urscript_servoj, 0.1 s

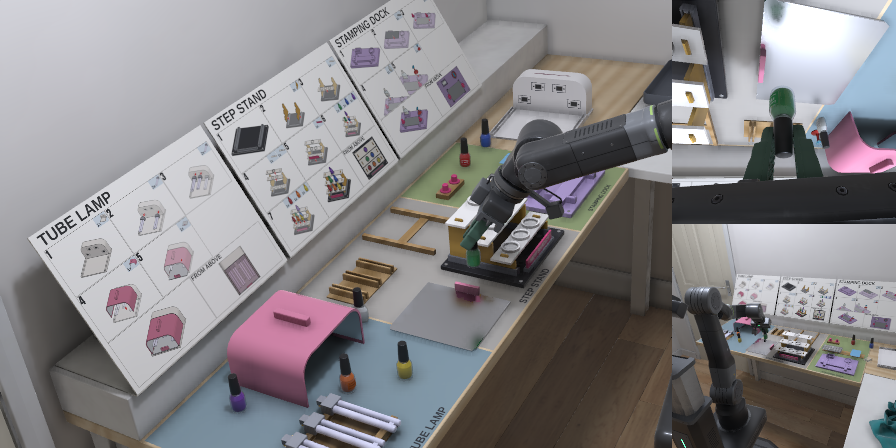R joints -9 8 102 0 36 0, 519 10 141, 56 9 -83, -16 99 1, 17. Torso joints 283. Base. Camera -8 1401 1063, 43 -75 -50, -89 -43 -12
servoj([-0.1637, 0.1314, 1.7883, 0.0015, 0.6220, 0.0077])
rq_move(216)
set_torso([0.283])
set_base([0.000, 0.000, 0.0000])

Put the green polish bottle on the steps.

servoj([-0.0275, 0.1461, 1.7476, 0.0537, 0.6527, -0.0923])
rq_move(254)
set_base([0.000, 0.000, -0.0001])
